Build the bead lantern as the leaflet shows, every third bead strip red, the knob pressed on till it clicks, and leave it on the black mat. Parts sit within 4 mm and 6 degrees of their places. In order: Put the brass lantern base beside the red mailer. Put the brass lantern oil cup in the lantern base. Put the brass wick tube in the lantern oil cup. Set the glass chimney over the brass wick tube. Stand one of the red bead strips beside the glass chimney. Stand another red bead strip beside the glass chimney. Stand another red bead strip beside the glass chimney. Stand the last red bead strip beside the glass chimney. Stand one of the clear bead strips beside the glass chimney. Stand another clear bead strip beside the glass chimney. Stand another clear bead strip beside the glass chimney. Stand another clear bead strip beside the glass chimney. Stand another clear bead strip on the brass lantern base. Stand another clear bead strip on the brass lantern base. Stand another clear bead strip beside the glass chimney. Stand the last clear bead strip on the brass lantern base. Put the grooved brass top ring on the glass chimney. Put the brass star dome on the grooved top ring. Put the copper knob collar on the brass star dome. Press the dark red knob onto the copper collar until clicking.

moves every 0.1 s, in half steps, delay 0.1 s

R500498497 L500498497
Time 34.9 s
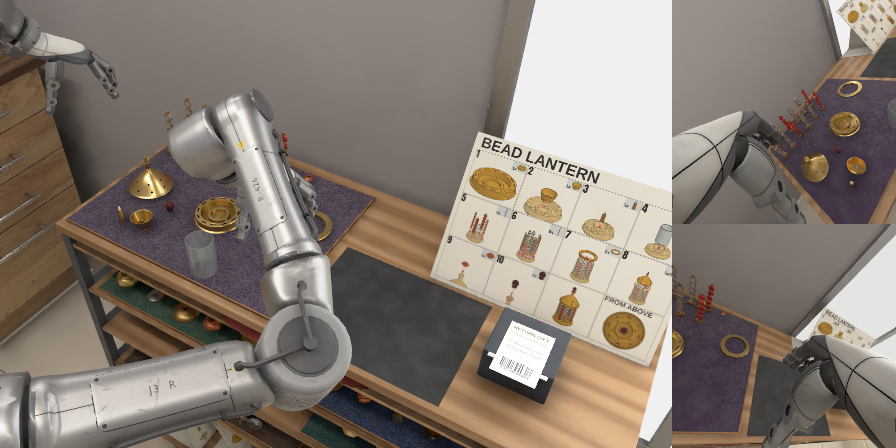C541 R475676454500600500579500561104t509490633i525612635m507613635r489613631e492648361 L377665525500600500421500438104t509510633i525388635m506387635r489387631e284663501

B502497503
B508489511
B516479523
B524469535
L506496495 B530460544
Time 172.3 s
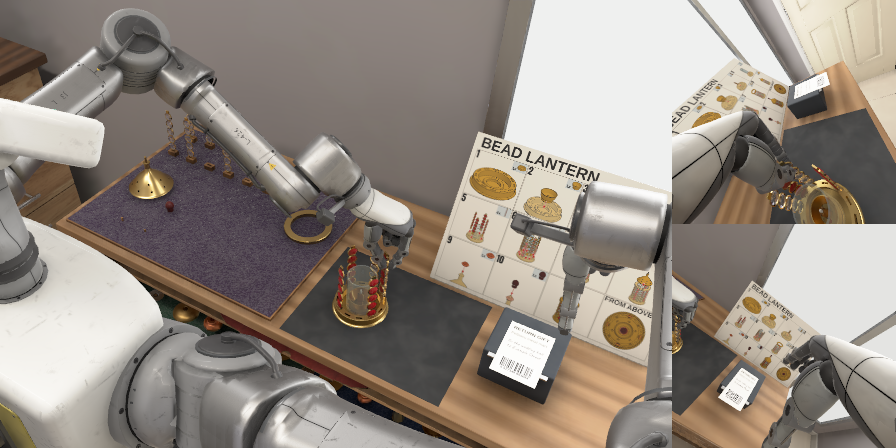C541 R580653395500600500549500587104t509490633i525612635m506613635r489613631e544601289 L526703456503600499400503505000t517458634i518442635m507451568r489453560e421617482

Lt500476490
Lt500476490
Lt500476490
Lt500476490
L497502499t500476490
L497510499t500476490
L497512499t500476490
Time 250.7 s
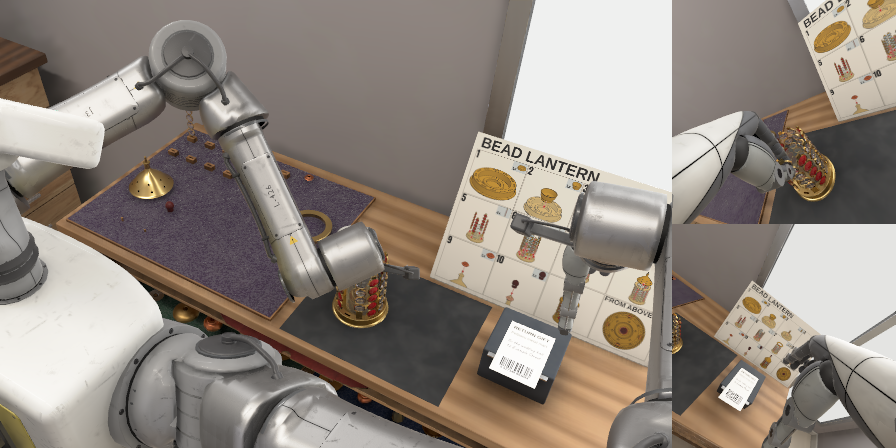C541 R580653395500600500549500587104t509490633i525612635m506613635r489613631e545601289 L514702445501599514497514401000t517456633i518441635m507451568r489453560e449607453

L497508499t511478490
L497504499t511478490
Lt511478490
Lt511478490
Lt511478490
L498500501t511478490
L498506501t511478490
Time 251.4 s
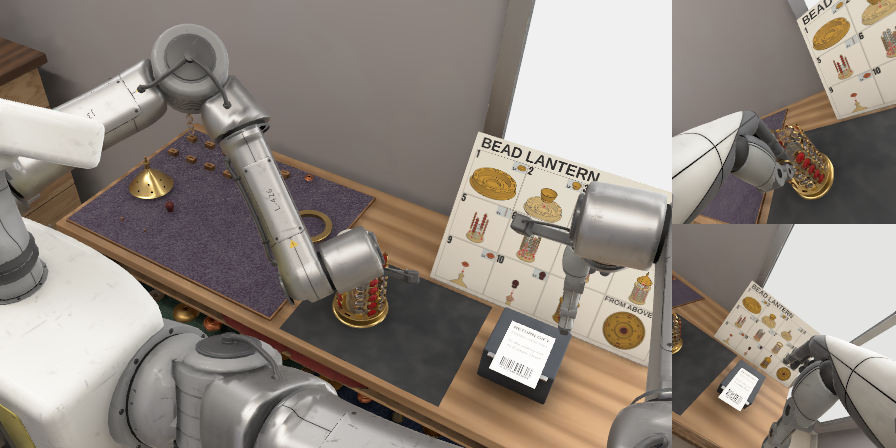C541 R580653395500600500549500587104t509490633i525612635m506613635r489613631e545601289 L514703444501599514497514401000t517456633i518441635m507451568r489453560e450608453

L497512499t511478491
L497512499t511478491
L497508499t511478491
Lt511478490
Lt511478490
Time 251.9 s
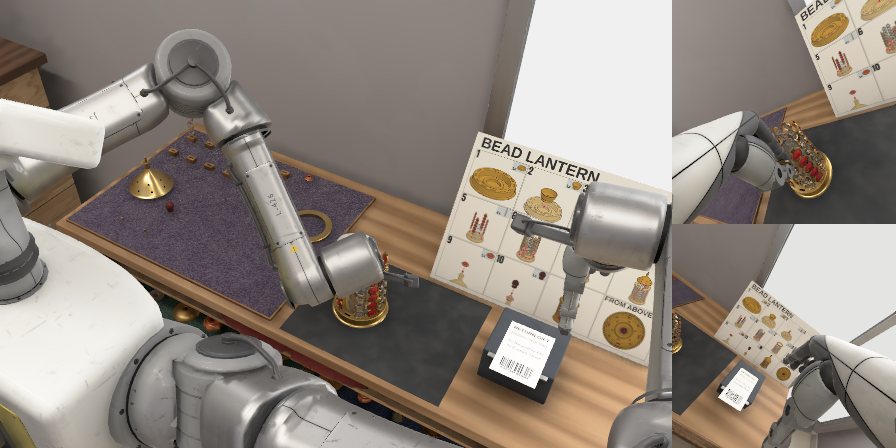C541 R580653395500600500549500587104t509490633i525612635m506613635r489613631e545601289 L514706445501599514497514401000t517456633i518441635m507451568r489453560e450610453

Lt511478490
Lt511478491
Lt508485494i503517493
Lt503496499i501505499
Lt500501500i500499500
hold
Lt500501500
Li500500499
Lt499503500i499497500
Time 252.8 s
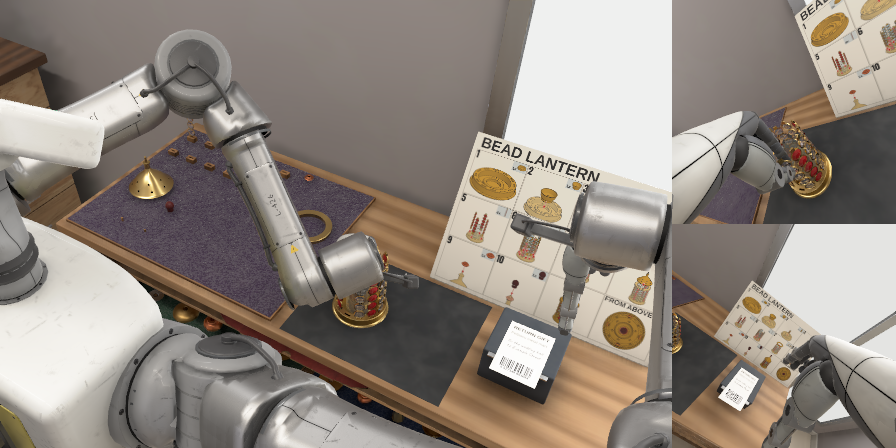C541 R580653395500600500549500587104t509490633i525612635m506613635r489613631e545601289 L514706444501599514497514401000t517459634i518438636m507451568r489453560e450610453

Lt499508500i499492500m500500502r500502503
Lt498509500i498493500m500501508r500503507
Lt499506500i499496500m500501505r500503507
Lm499501507r500501506
Lm499500506r500500504
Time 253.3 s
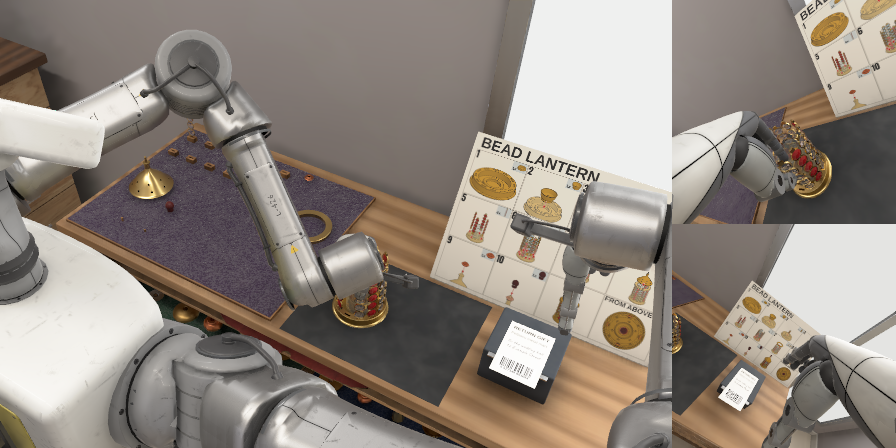C541 R580653395500600500549500587104t509490633i525612635m506613635r489613631e545601289 L514706444501599514497514401009t516467634i516431635m507452574r489456567e450610453

L496492499r500500503
L496474499
L495450504m500500502e489466499
L485428518500502500500e472448511
L469426540500504500500e453442530
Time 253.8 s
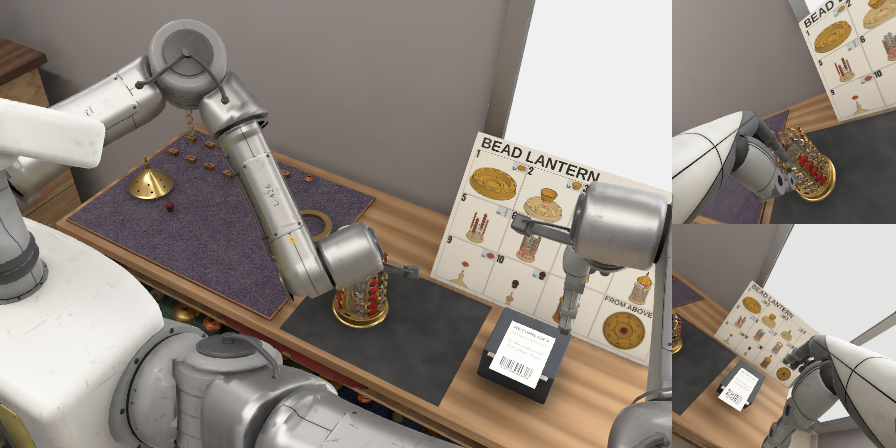C541 R580653395500600500549500587104t509490633i525612635m506613635r489613631e545601289 L513699445501599514497514401009t516467634i516431635m507453580r489457571e449607453

L446450573498508501500e431456559
L429480599496510501500e416474576
L421496610496510501500e405486582
L419498611496510501500e399490577
L420498609498510501500e395494570
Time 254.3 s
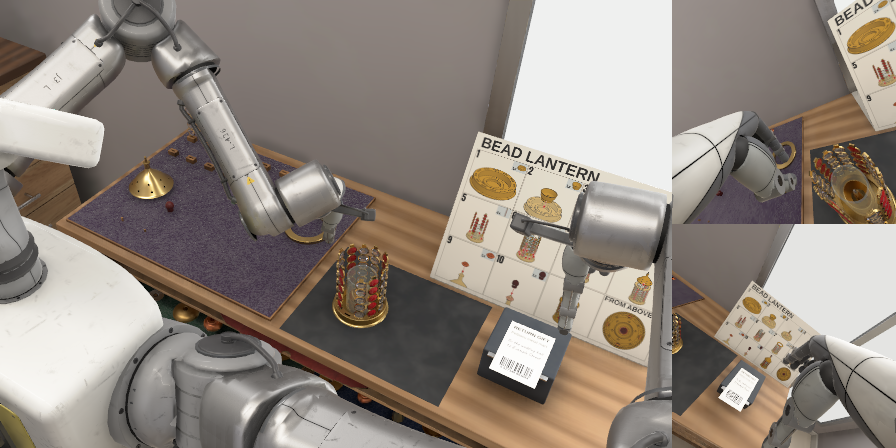C541 R580653395500600500549500587104t509490633i525612635m506613635r489613631e545600289 L498691467501599512489512401009t516467634i516431635m507453580r489457571e430596468

L420498609497510499500e390498563
L418498609497510499500e386500557
L418496609496510501500e385502548
L419498611496510501500e387508539
L419498611498510501500e388510531
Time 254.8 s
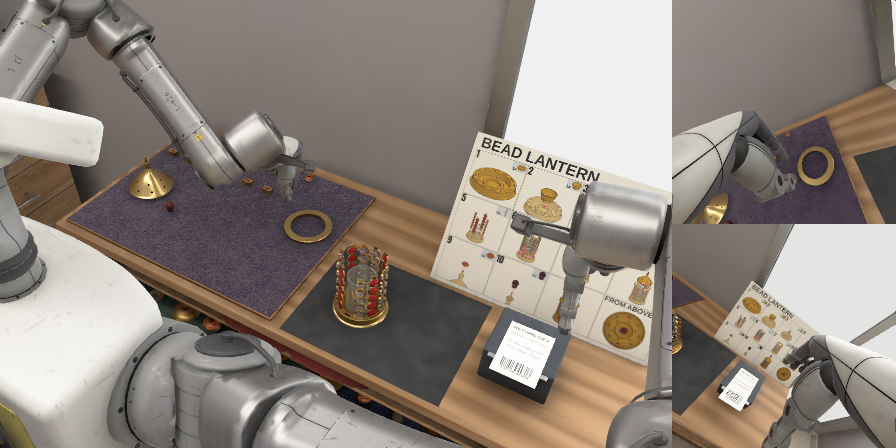C541 R580653395500600500549500587104t509490633i525612635m506613635r489613631e544600289 L478691495502600509480509403009t516467634i516431635m507453580r489457571e401595484

L421498610498510501500e394510522
L421496610498510501500e398512517
L421496610497510499500e404512510
L418498609497510499500e413512505
L419498611498510501500e423514502
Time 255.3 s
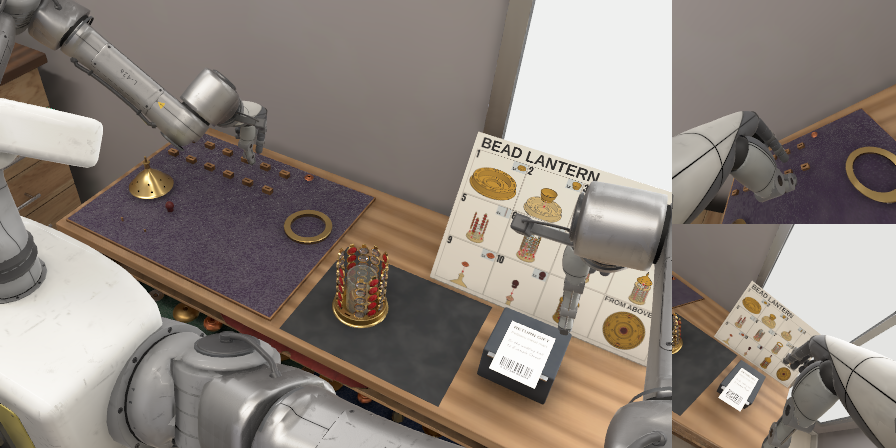C541 R580653395500600500549500587104t509490633i525612635m506613635r489613631e544601289 L459691523502600506470506405009t516467634i516431635m507453580r489457571e374597489

L422496610498510501500e428528505
L421496610498510501500e434532505
L418498609497510499500e450524502
L419498611497510499500e468516500
L421496610498510501500e476526504
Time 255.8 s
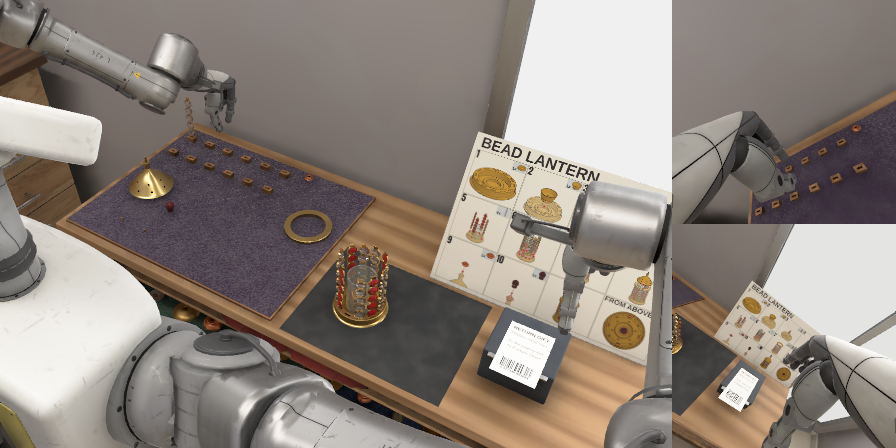C541 R580653395500600500549500587104t509490633i525612635m506613635r489613631e544600289 L439691552501600503461503408009t516467634i516431635m507453580r489457571e356602490

L422496610500510500500
L421498610500510500500
L421498610499510503500
L425500605499510503500
L442524580500508500500
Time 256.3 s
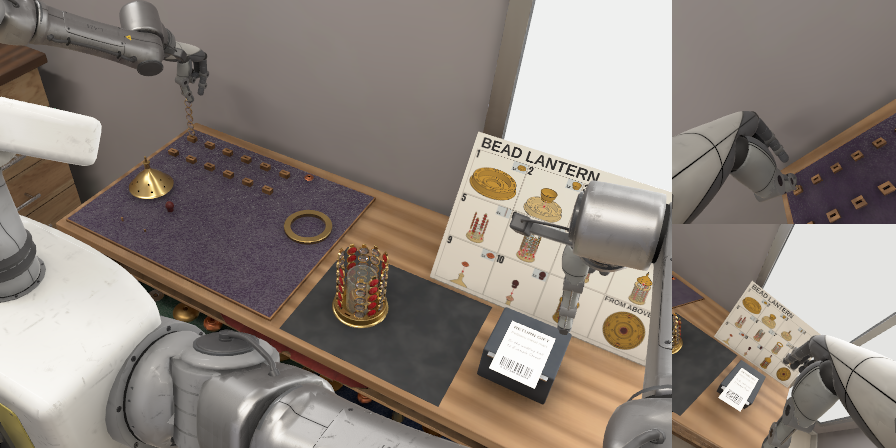C541 R580653395500600500549500587104t509490633i525612635m506613635r489613631e544600289 L419690580500600500453500412009t516467634i516431635m507453580r489457571e354608491

L459548556500504500500
L481556525501502502500
L496550506
L501536497
L501526496
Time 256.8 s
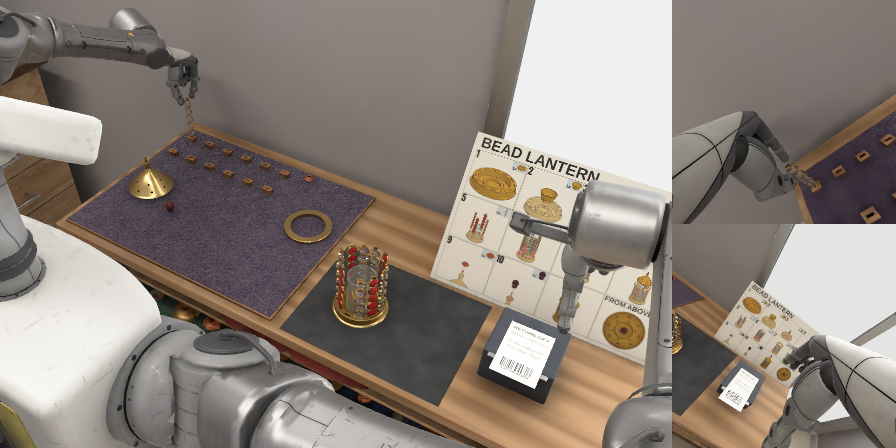C541 R580653395500600500549500587104t509490633i525612635m506613635r489613631e544600289 L411702590500600500450500414009t516467634i516431635m507453580r489457571e358621495

L501512497
hold
hold
hold
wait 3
L499498496e509500501
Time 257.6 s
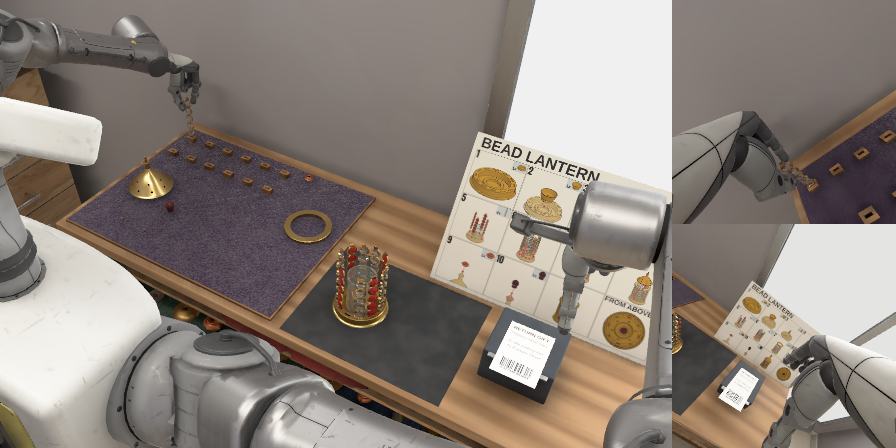C541 R580653395500600500549500587104t509490633i525612635m506613635r489613631e544600289 L412704590500600500450500413009t516467634i516431635m507453580r489457571e359623495

L498498494e506498500
Le507500502
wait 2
Lt500501501
Lt500498501i500504500
Lt501496500i501505500
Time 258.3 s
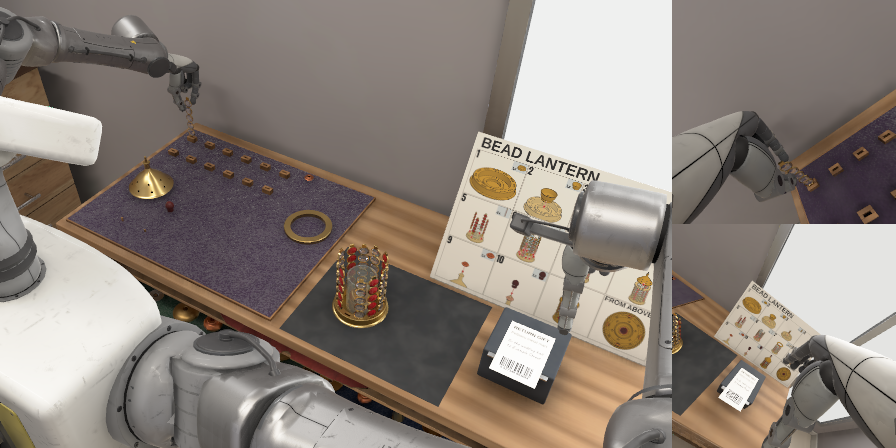C541 R580653395500600500549500587104t509490633i525612635m506613635r489613631e544600289 L412704590500600500450500413010t516468634i516431635m507453580r489457571e359622495

Lt501494500i501505500
Lt501495500i501505500
Lt501496500i500505500
Lt501496500i500505500
Lt501495500i500505500
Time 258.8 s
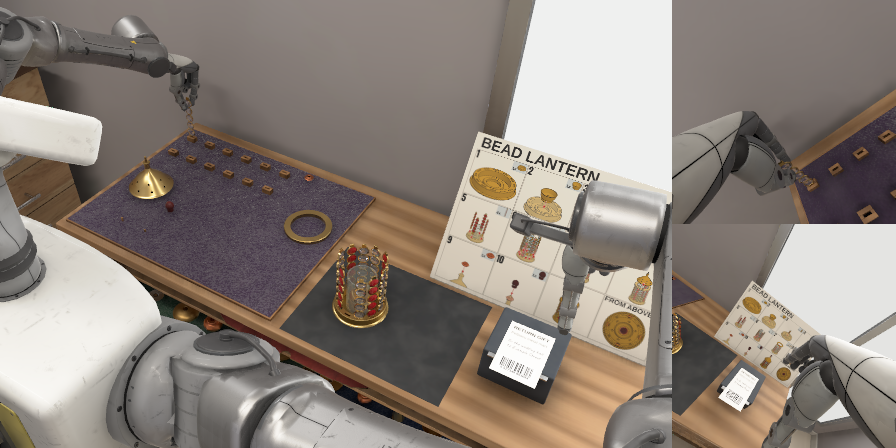C541 R580653395500600500549500587104t509490633i525612635m506613635r489613631e544600289 L412704590500600500450500413000t517461634i518438636m507453580r489457571e359622495

Li501505500
Lt500494498i501507497m500500499
Lt501485494i503516493m500500497r500500497
Lt503476489i505524488m500500496
Lt503475489i505524488r500500497
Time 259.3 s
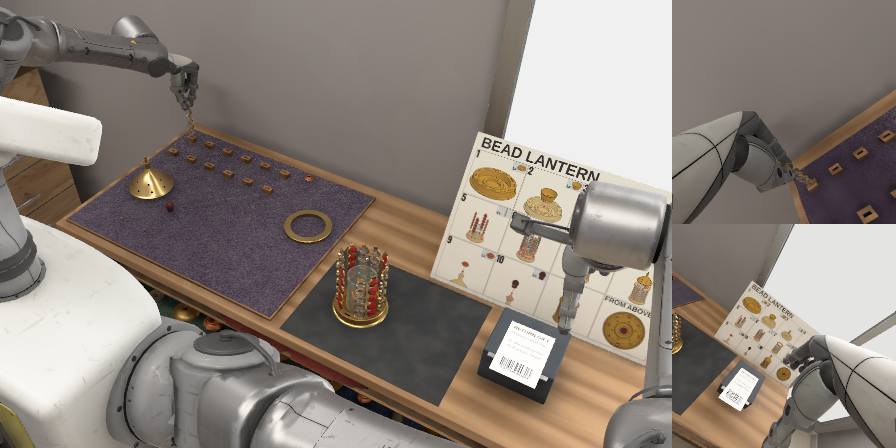C541 R580653395500600500549500587104t509490633i525612635m506613635r489613631e544600289 L412704590500600500450500413000t517459634i518442636m507453579r489457570e359622495

L499490498t503475489i505525488m500500497r500500497
L499476496t503476490m500500497r500500497
L499466496t503476490m500500497r500500497
L497462497t503476490m500500497r500499497
L497472499t503475489m500500497r500499497
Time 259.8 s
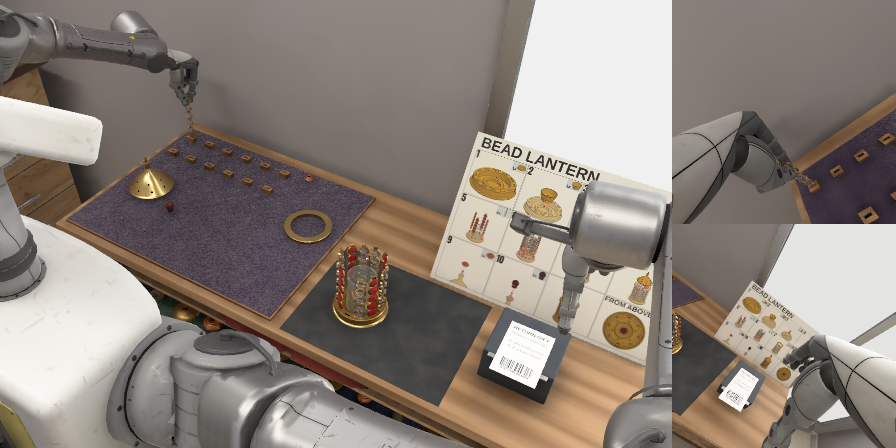C541 R580653395500600500549500587104t509490633i525612635m506613635r489613631e544600289 L412701590500600500450500413000t517458634i518442635m507453574r489456565e358620495

L499484498t503475489m500500497r500499497
Lt503475489m500500497r500499498
Lt503476490m500500497
Lt503476490m500499497r500499499
L506496485t503476490r499499499
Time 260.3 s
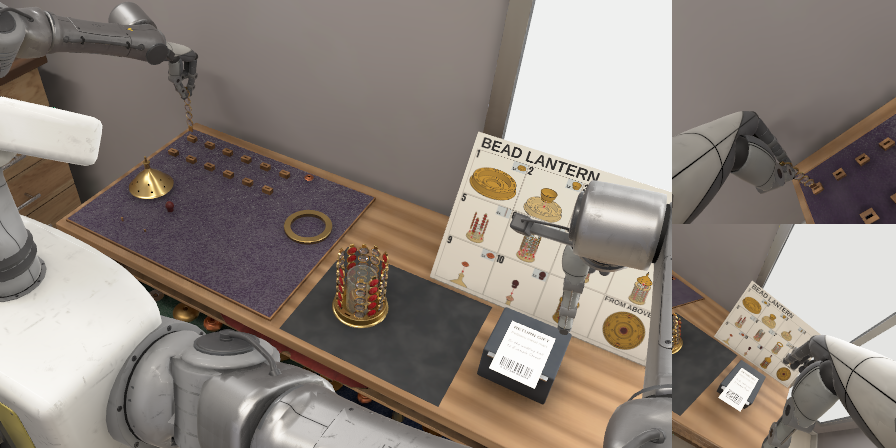C541 R580653395500600500549500587104t509490633i525612635m506613635r489613631e544600289 L412697590500600500450500413000t517458634i518442635m507452570r489455561e358619494

L518492467t503476489
L537486439t503476489e496454489
L554478415t503476490e486448484
L567476396t503476490e476462485
L571474390499502498500t503476490e475476487
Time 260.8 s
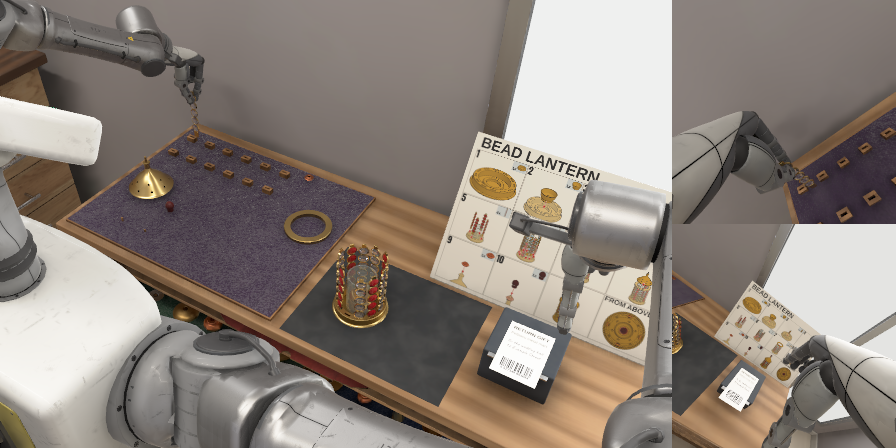C541 R580653395500600500549500587104t509490633i525612635m506613635r489613631e544600289 L419695579500600501450500413000t517458634i518442635m507451568r488454560e355610492

L572476388t503476490e486478490
L572476388499502498500t503476490e497480492
L574476387t503476490e509480495
L575474389500502500500t503476490e518482498
L573474390t503476490e527482499
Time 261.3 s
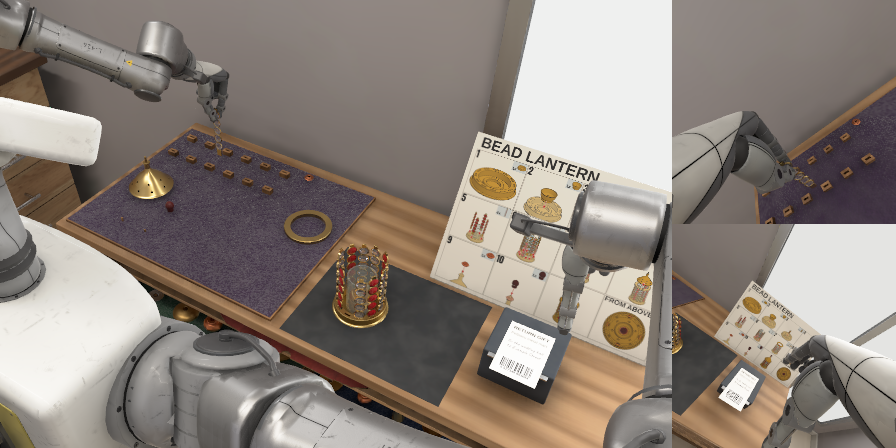C541 R580653395500600500549500587104t509490633i525612635m506613635r489613631e544600289 L438689551501600502449502414000t517458634i518442635m507451568r488454560e351604489

L572474388t503476490e536480501
L572474388499502498500t503476490e546478500
L573474390t503476490
L573474390t503476490
L573474390498502501500t502476490e571474498
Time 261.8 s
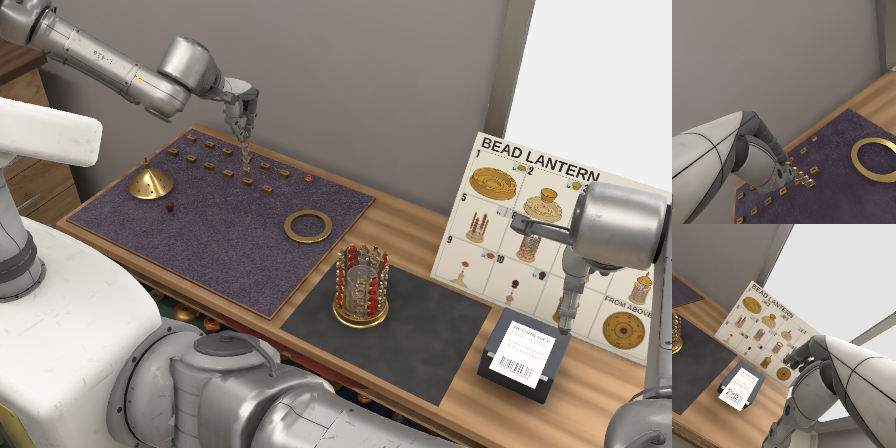C541 R580653395500600500549500587104t509490633i525612635m506613635r489613631e544601289 L457682523501600503448503414000t517458634i518442635m507451568r488454560e360599489

L571474390t502476490e580472493
L571474390500502500500t502476490e585472489
L571476388t502476490e590474485
L573474388500502500500t502476490e596472479
L571474390500502500500t502476490e598472472
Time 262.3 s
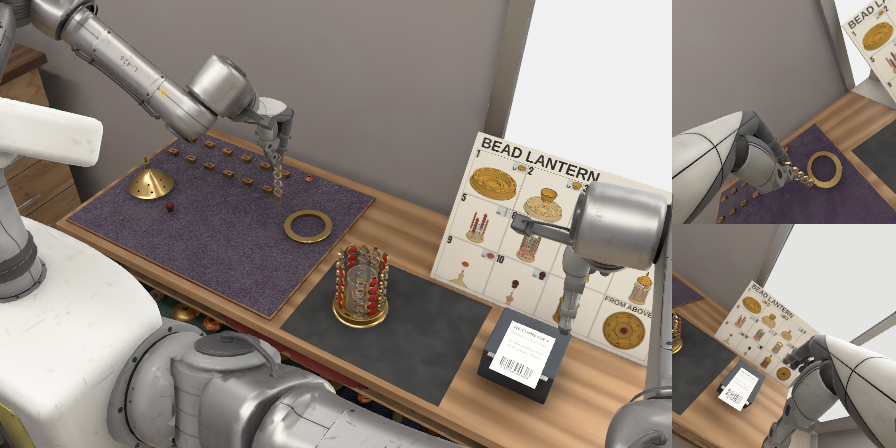C541 R580653395500600500549500587104t509490633i525612635m506613635r489613631e544600289 L476676495502600503447503415000t517458634i518442635m507451568r488454560e379592487

L572474392t502476490e598472464
L571474390t502476490e599474457
L571474390500502500500t502476490e600478452
L571478390t502476490e600482446
L571486388501502497500t502476490e603488441
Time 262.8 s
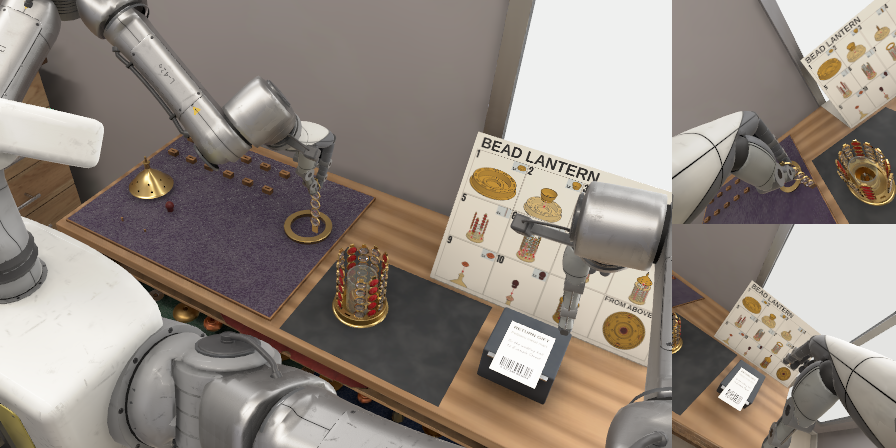C541 R580653395500600500549500587104t509490633i525612635m506613635r489613631e545600289 L495670467501600503447503416000t517458634i518442635m507451568r488454560e404585477

L560516407501502497500t502476490e593508450
L540554436t502476490
L519586468t502476490
L505600490t502476490
L497596499t502476490e537566511
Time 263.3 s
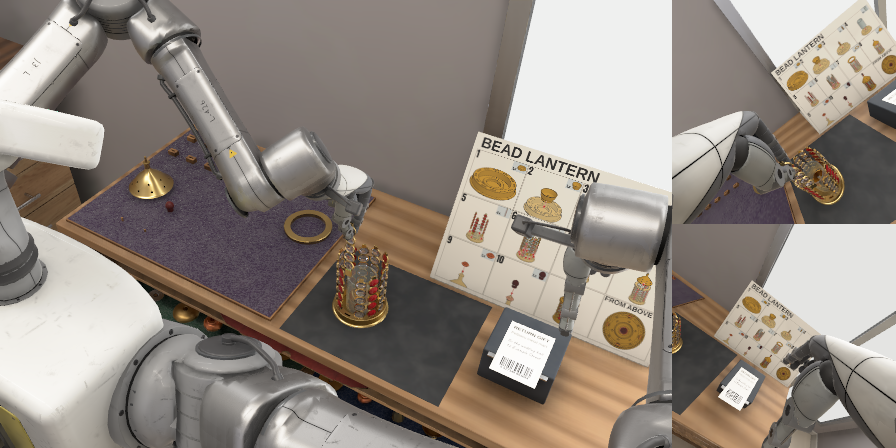C541 R580653394500600500549500587104t509490633i525612635m506613635r489613631e545601289 L509678447502600504446504416000t517458634i518442635m507451568r488454560e425589467

L496582499t502476490e530556507
L496562499t502476490
L496544499t502476490
L496530499t502476490
L496520499t502476490
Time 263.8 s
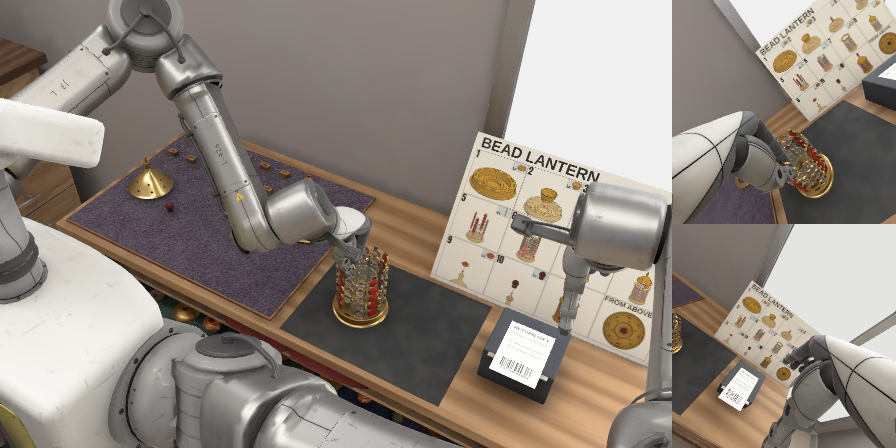C541 R580653394500600500549500587104t509490633i525612635m506613635r489613631e544600289 L509698447502600504446504416000t517458634i518442635m507451568r488454560e432602470

L498510501t502476490
Lt502476490
Lt502476490
Lt502476490
Lt502476490
Lt502476490
Lt502476490
Lt502476490
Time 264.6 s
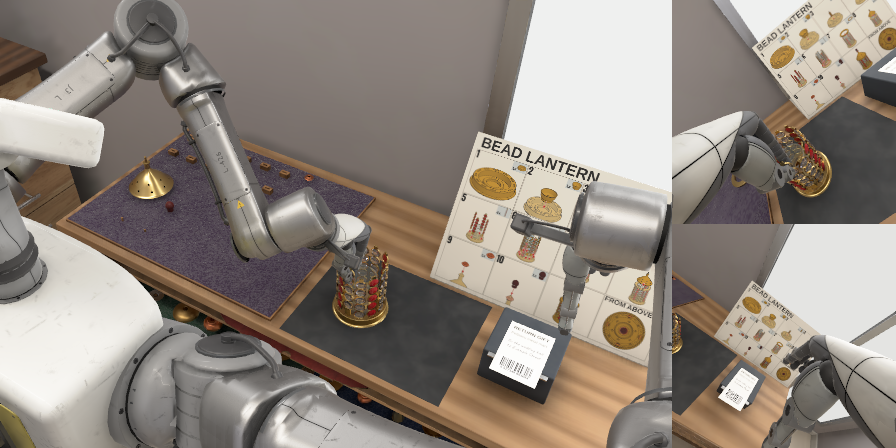C541 R580653395500600500549500587104t509490633i525612635m506613635r489613631e545600289 L509701447502600504446504416000t517458634i518442635m507451568r488454560e433605470

Lt502476490
Lt502476490
Lt502476490
Lt502476490
Lt502476490
L496498501t502476490
Lt502476490
Lt502476490
Lt502476490
Lt502476490
Lt502476490
L496500499t502476490
Lt502476490
L496502501t502476490
